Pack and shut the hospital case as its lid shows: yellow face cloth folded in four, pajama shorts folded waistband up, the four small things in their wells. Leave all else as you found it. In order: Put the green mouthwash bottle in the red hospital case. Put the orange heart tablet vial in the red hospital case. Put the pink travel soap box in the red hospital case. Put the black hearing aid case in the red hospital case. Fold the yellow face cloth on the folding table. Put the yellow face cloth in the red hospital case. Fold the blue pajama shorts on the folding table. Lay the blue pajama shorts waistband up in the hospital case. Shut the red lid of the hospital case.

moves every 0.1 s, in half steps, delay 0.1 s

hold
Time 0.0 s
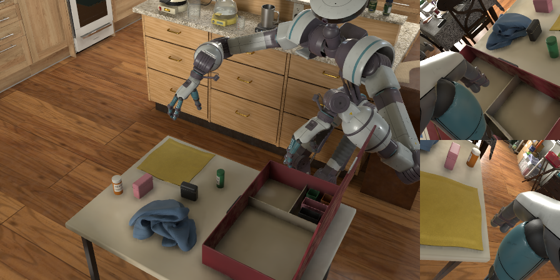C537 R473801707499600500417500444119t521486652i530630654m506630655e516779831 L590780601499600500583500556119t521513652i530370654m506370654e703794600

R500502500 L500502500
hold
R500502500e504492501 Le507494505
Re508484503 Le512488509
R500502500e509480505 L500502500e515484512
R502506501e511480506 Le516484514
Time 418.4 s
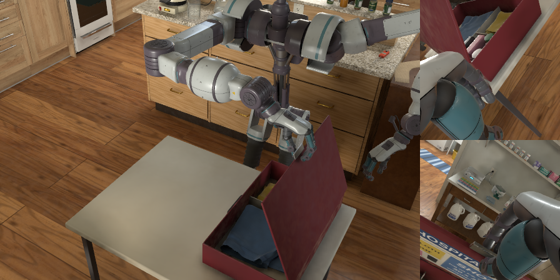C537 R573735547522597486583474450016t522540654i529576654m506576655e450698639 L671811610500600500588501547040t521472653i530411654m506411654e731658662

R467520520496498492500e464526534
R467522520496498494500t500500499e466526535
R467520520496500494500e468528535
R467524520498500493500e468534535
R467524520498500493500
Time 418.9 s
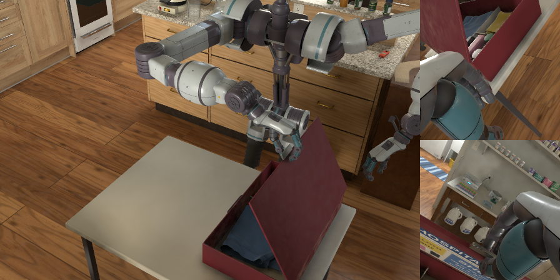C537 R564740553528595482581467451016t521540653i529576654m506576655e441706648 L671811610500600500588501547040t521472653i530411654m506411654e731658662

R467524520496500492500
R470524519496500492500t500501500
R470528519496500492500
R471528517496500492500t500502500
R472528518496500494500
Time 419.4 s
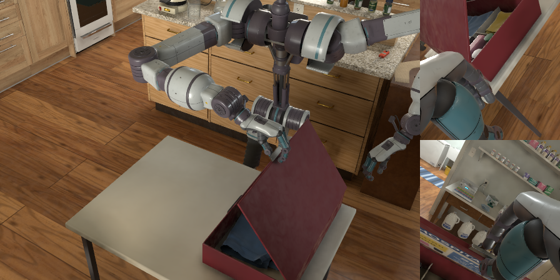C537 R556747557534592479579460453016t521539653i529576654m506576655e434716658 L671811610500600500588501547040t521472653i530411654m506411654e731658662

R472528518496500494500
R473530516496500492500e482534538
R473534516496500492500
R473532516496500492500
R475534516496500492500
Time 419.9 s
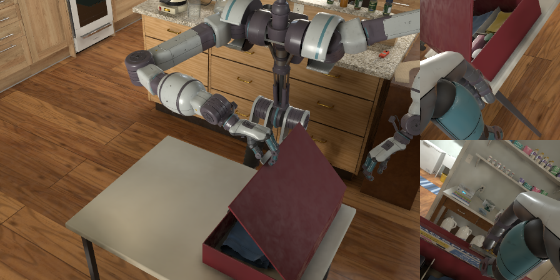C537 R549754562539589476576454454016t521540653i529576654m506576655e430725668 L671811610500600500588501547040t521472653i530411654m506411654e731658662

R476534515496500492500
R478534515496500494500
R478534515496500494500
R478536513495500492500
R478536513495500492500
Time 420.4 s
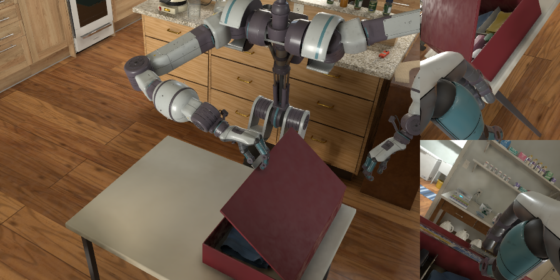C537 R543762565544585472573448456016t521540653i529576654m506576655e428737678 L671811610500600500588501547040t521472653i530411654m506411654e731658662

R478538513496500492500t500502500e500544536
R481536512496500492500e500540534
R481540512496500492500
R481540512496500494500t500501500
R481538510496500494500
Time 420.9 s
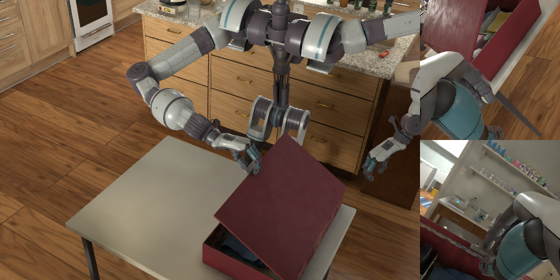C537 R538772568550581469569441458015t521541653i529576654m506576655e428749687 L671811610500600500588500547040t521472653i530411654m506411654e731658662

R483538511496500492500
R483540511496500492500
R484540509496500494500
R484540509496500494500e517542529
R486540510496500492500e519542530
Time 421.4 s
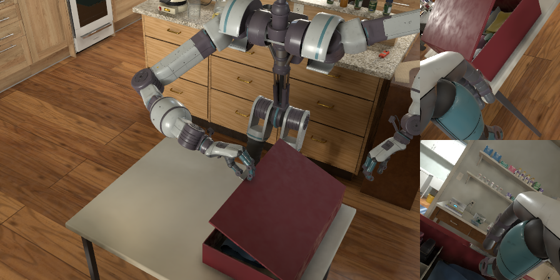C537 R534782571555576466565436461015t521540654i529576654m506576655e432762696 L671811610500600500588501547040t521472653i530411654m506411654e731658662

R487540508496500492500e520540528
R491534507496500494500
R494524506497500497500
R497512503
hold
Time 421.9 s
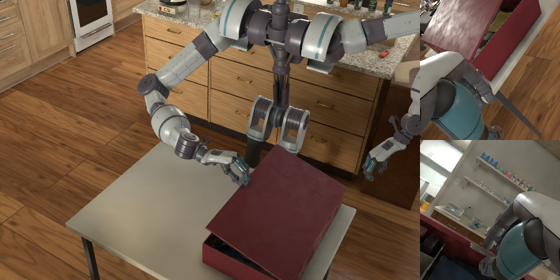C537 R531790573559572464562431463015t521540654i529576654m506576655e436770702 L671811610500600500588501547040t521472653i530411654m506411654e731658662

hold
R500500500
R498504499t500501499
R497508501501500498500
R497510501499500497500t500500499
R497510501
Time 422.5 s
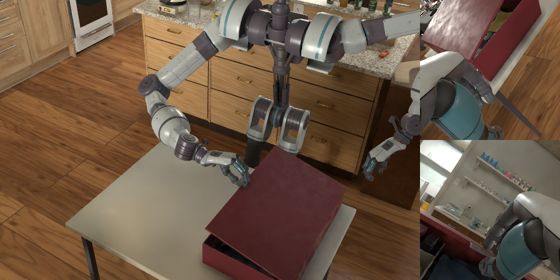C537 R531791573559572464561431463015t521540653i529576654m506576655e437771702 L671811610500600500588500547040t521472653i530411654m506411654e731658662

R497510501499500497500
R497510503t500501500
R497512503499500497500
R496510501
R497512501t501502500
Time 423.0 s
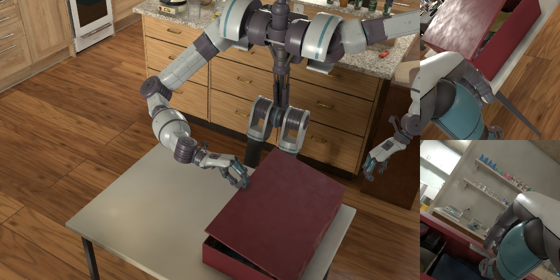C537 R530794573561570463560429464016t521539653i529576654m506576655e439774704 L671811610500600500588501547040t521472653i530411654m506411654e731658662

R497512501499500497500
R497512501
R497514501t500502500
R497510501498500499500
R497512501499500497500
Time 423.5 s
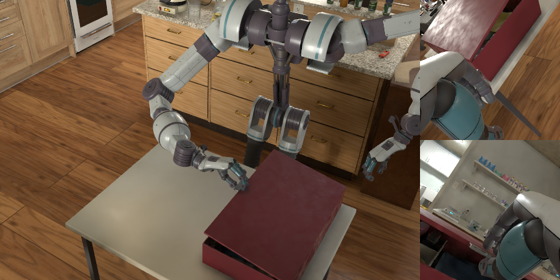C537 R530797573562569463559428464016t522540653i529576654m506576655e441777705 L671811610500600500588501547040t521472653i530411654m506411654e731658662

R499512502e505506504
R499510502499500497500e503504503
R497510501t499501500
R497514501
R500512500499500497500
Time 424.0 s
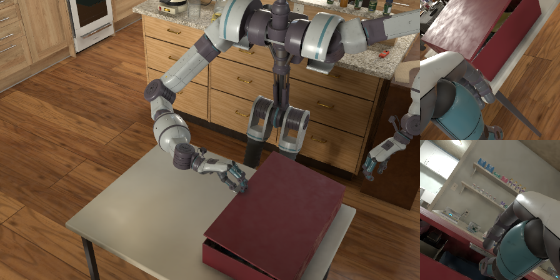C537 R529800574563567462558426465016t521540654i529576654m506576655e443779706 L671811610500600500588500547040t521472653i530411654m506411654e731658662

R499512502
R499512502499500497500
R498510499
R498512499
R497512501499500497500
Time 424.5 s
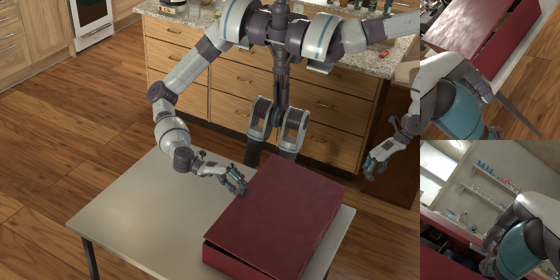C537 R529803574564566461556425466016t521540654i529576654m506576655e445782707 L671811610500600500588500547040t521472653i530411654m506411654e731658662

R499514502t500502499
R499514502
R498510499498500499500
R498510499m500499499
R500512500499500497500t501502499
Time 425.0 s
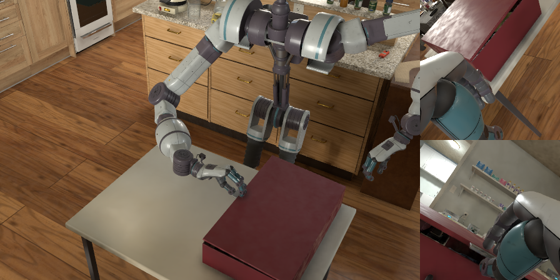C537 R529806574565564460555423467016t521540653i529576654m506576655e448785708 L671811610500600500588501547040t521472653i530411654m506411654e731658662

R500512500
R499516502501500498500
R499514502t500502500
R500516500499500497500t500505499i500497499m500497499
R500514500
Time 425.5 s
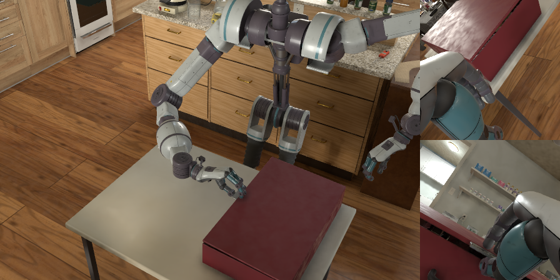C537 R528810574567563460554422467017t521539653i529576654m506576654e451787709 L671811610500600500588500547040t521472653i530411654m506411654e731658662

R500496500501500503500t501507498i500497499
Rt500507498m500497499
Rt501508498i500497499
Rt501510498
R500496500500500500500t501511497i500497499
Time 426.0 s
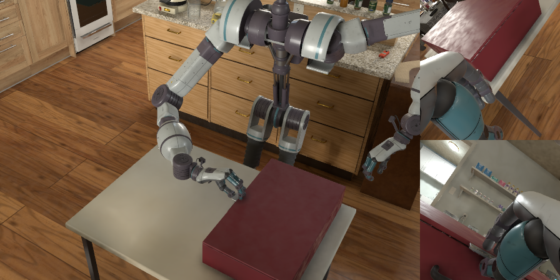C537 R528810574566563460554422467014t522540653i529573653m506576654e450787709 L671811610500600500588500547040t521472653i530411654m506411654e731658662

Rt501512497m500497499
Rt501510497m500498499
R500498500i500499500
R500500500
R500502500m500499500
R500502500
R500504500t500509498m500498500
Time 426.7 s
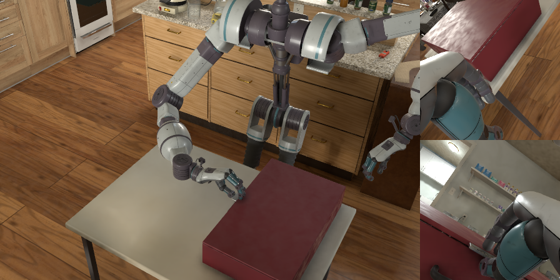C537 R528810574567563460554422468014t522540653i529573653m506576654e451787709 L671811610500600500588501547040t521472653i530411654m506411654e731658662

hold
R500506500
Rt500508498
R503508499502500501500t500507498i500499500
R503508499m500498500
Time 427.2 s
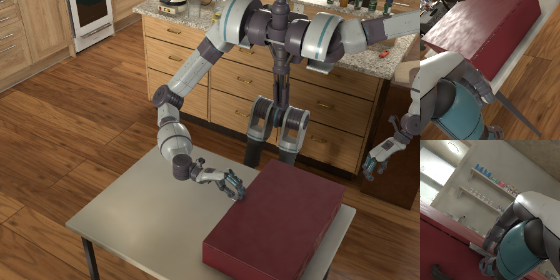C537 R528810574567562459553422468014t522541653i529574654m506576654e451788710 L671811610500600500588500547040t521472653i530411654m506411654e731658662

Rt500506499i500499500
R503510499t500505499
R503512499t500504499
R503512499t500503499i500499500
R503514499m500498500
Rt500502500i501500500
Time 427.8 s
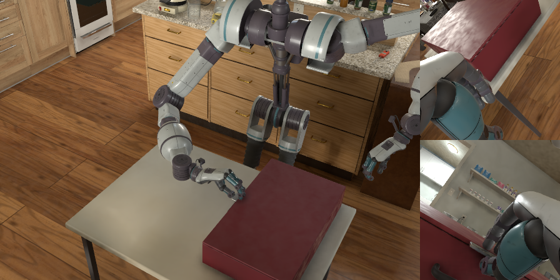C537 R528811575567562459553421468014t522542653i529575654m506578655e452788710 L671811610500600500588500547040t521472653i530411654m506411654e731658662

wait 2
Rt500501499
Rt500500499
Rt500499500i499500500m500497499
R505508498t500502500i500498500m500496499
R505504498t500504499i500497499
R504500499
R503498499
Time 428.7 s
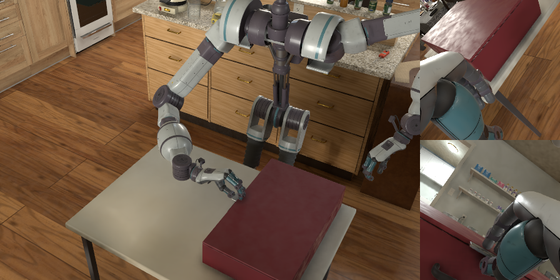C537 R528810574567562459553422468014t522542653i530575654m505578655e451788710 L671811610500600500588500547040t521472653i530411654m506411654e731658662

R503496499t500505499
R503494499t501507498i500498500
R502490501
R502490501t501507498i500499500
Rt500506499i500501500
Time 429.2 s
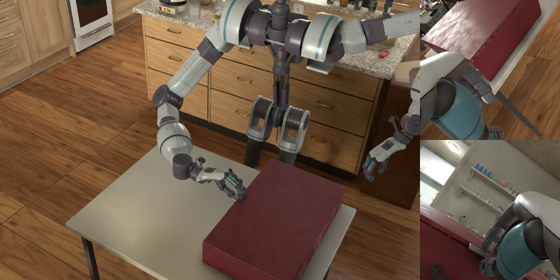C537 R528809574567563460554422467015t522539653i530573654m506575654e451787710 L671811610500600500588501547040t521472653i530411654m506411654e731658662

Ri500501500
Rt500506499
Rt500503500i500502501m500501501
Rt500504499
R500498500t500506498
Rt500508498
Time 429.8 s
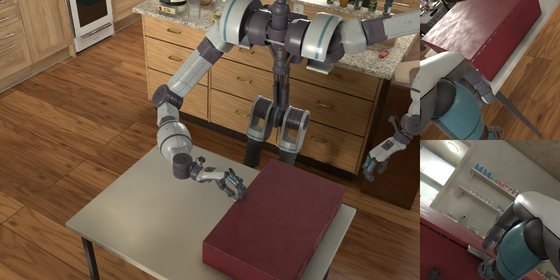C537 R528809574567563460554422467020t521535654i530576655m506576655e451787709 L671811610500600500588501547040t521472653i530411654m506411654e731658662

Rt501509498
Rt501509498
Rt500510498
Rt500511498
hold
Rt500511497
R499498502t500508497i500503500m500503500
R494502506t500504497i500507500m500506500
R486502510t500501498m500506500
R481502512t500501498
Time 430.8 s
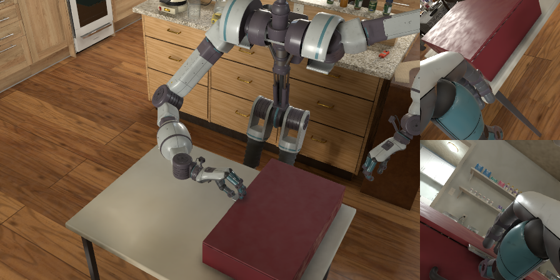C537 R528809575567563460553422468022t521538653i530581655m506580655e451787710 L671811610500600500588501547040t521472653i530411654m506411654e731658662

R483500513t500499499
R483502511
R484500509t500496502
R485500507t500496502
R486498510
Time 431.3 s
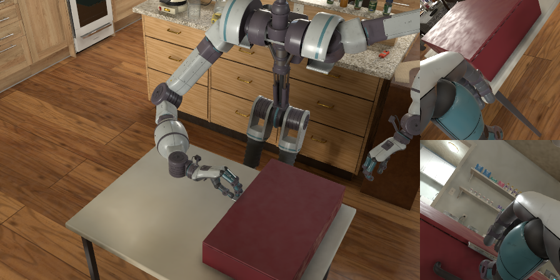C537 R523809578567563460554422467027t521535652i530583655m506583655e449787713 L671811610500600500588500547040t521472653i530411654m506411654e731658662

R485500512
R483500511t500499500
R484500509e490494509
R489500507e492494505
R495500502e497496503
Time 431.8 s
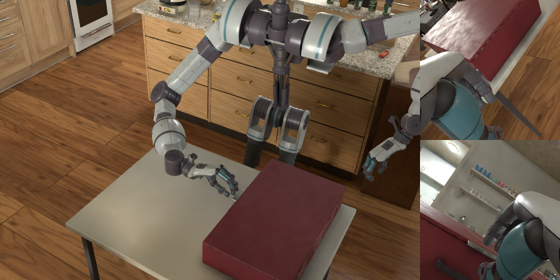C537 R519809580567563460554422467030t521533653i530583655m506583655e447786716 L671811610500600500588500547040t521472653i530411654m506411654e731658662

Re500498500
hold
L500500500
R496492505500502500500t500497500i500503500m500503500
R491482512501504503500t500494500i500506500m500507500
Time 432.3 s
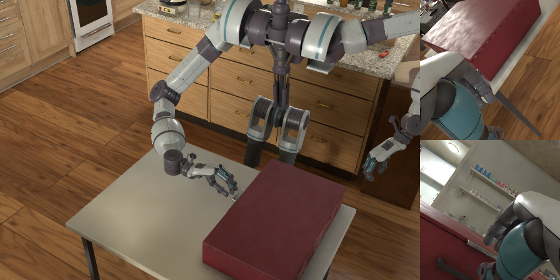C537 R519809580567563460554422467030t521533653i530583655m506583655e447785717 L671811610500600500588500547040t521472653i530411654m506411654e731658662

R484468520502508505500t500491500i500509500m500510500
R479456529506512506500t500489500i500510500m500510500
R473448535508514507500t500491500i500509500m500509500e446448549
R472444537505514508500e444438548
R473444535505514508500
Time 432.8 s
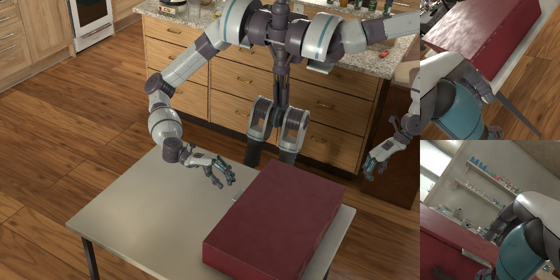C537 R514799587559568457554427459057t521520653i530596655m505597655e436775727 L671811610500600500588501547040t521472653i530411654m506411654e731658662

R473442535506514506500
R473446535508514507500
R473444535507514509500
R476450532505512508500
R480460525504510506500e467436526
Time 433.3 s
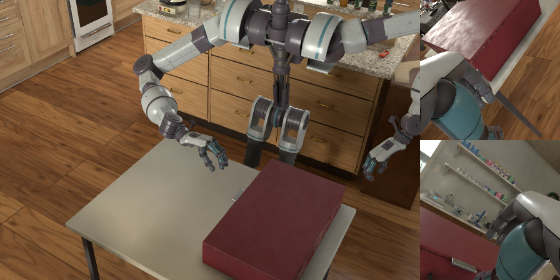C537 R506785595548575454554434448059t521518653i530598655m505599655e424756737 L671811610500600500588501547040t521472653i530411654m506411654e731658662

R488476515503506503500e478458515
R496488505e489480507
Re499498502
hold
hold
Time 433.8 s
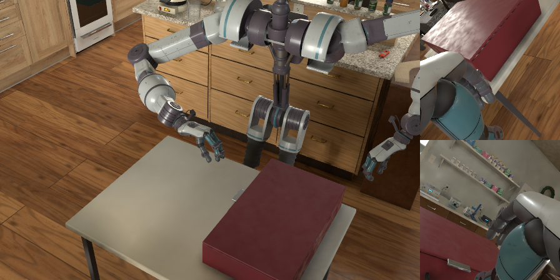C537 R504781598544577454553436445059t521518653i530598655m505599655e421750739 L671811610500600500588501547040t521472653i530411654m506411654e731658662

hold
hold
hold
hold
hold
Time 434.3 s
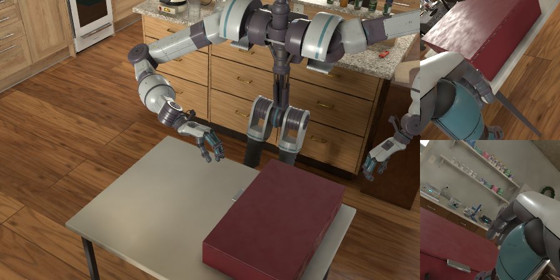C537 R504781598545577454553436445059t521518653i530598655m505599655e421750739 L671811610500600500588500547040t521472653i530411654m506411654e731658662

hold
hold
hold
hold
hold
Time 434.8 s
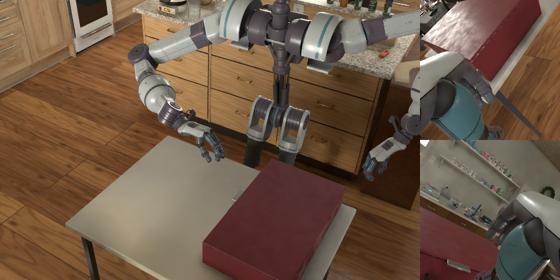C537 R504781598545577454553436445059t521518653i530598655m505599655e421750739 L671811610500600500588501547040t521472653i530411654m506411654e731658662

done
